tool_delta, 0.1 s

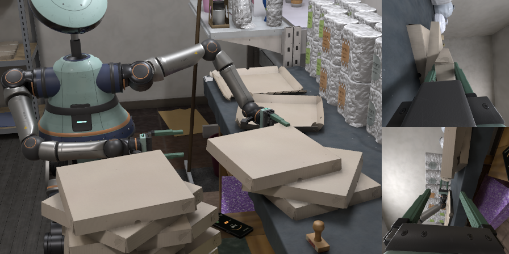R -62 873 1901, 99 0 13, 0 100 0, 76. L 320 875 1993, 48 2 -88, 1 -100 -1, 39. Camera 979, -1 39 92, 100 3 0

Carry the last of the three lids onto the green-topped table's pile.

R500502526500500500500 L470498470501498499490
